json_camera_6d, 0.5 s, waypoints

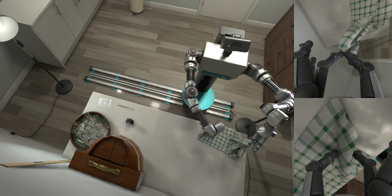R 548 312 1455, 2 38 92, -42 -83 36, 21, tips 0 -21 145, 23 102 129, 0 17 146, -23 103 129. L 725 284 1088, -10 73 67, 67 -45 59, 0, tips 0 12 146, 23 -78 145, 0 -4 148, -23 -78 145. Base. Camera 2272, -3 -40 -92
{"right": {"position": [0.548, 0.312, 1.455], "rotation": [-0.906, 0.398, -0.143, -0.422, -0.834, 0.356], "gripper": 0.021, "thumb": [0.000, -0.021, 0.145], "index": [0.023, 0.102, 0.129], "middle": [0.000, 0.017, 0.146], "ring": [-0.023, 0.103, 0.129]}, "left": {"position": [0.725, 0.284, 1.088], "rotation": [-0.734, -0.511, 0.447, 0.671, -0.446, 0.592], "gripper": 0.000, "thumb": [0.000, 0.012, 0.146], "index": [0.023, -0.078, 0.145], "middle": [0.000, -0.004, 0.148], "ring": [-0.023, -0.078, 0.145]}, "base": [0.000, 0.000, 0.000]}

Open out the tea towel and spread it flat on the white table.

{"right": {"position": [0.549, 0.313, 1.456], "rotation": [-0.906, 0.398, -0.142, -0.422, -0.835, 0.354], "gripper": 0.003, "thumb": [0.000, -0.013, 0.145], "index": [0.023, 0.102, 0.129], "middle": [0.000, 0.007, 0.146], "ring": [-0.023, 0.102, 0.129]}, "left": {"position": [0.725, 0.284, 1.088], "rotation": [-0.734, -0.511, 0.448, 0.671, -0.446, 0.592], "gripper": 0.000, "thumb": [0.000, -0.005, 0.138], "index": [0.023, -0.077, 0.145], "middle": [0.000, 0.018, 0.135], "ring": [-0.023, -0.077, 0.145]}, "base": [0.000, 0.000, 0.000]}
